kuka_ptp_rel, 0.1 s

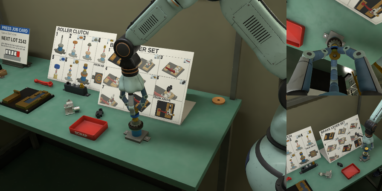R joints -15 30 97 -3 47 -167, 499 135 129, 1 -1 -100, -100 -7 0, 23, tips 0 -17 146, 16 8 146, -20 11 146. Torso joints 306. Base. Camera -123 800 714, 56 -65 -50, -78 -62 -7

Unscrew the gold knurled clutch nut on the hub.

GRIP(7.7)
SET_thumb({thumb_x 0.0, thumb_y -0.6, thumb_z -0.9})
SET_index({index_x 2.7, index_y -2.1, index_z 0.3})
SET_middle({middle_x -1.5, middle_y -0.6, middle_z -0.1})
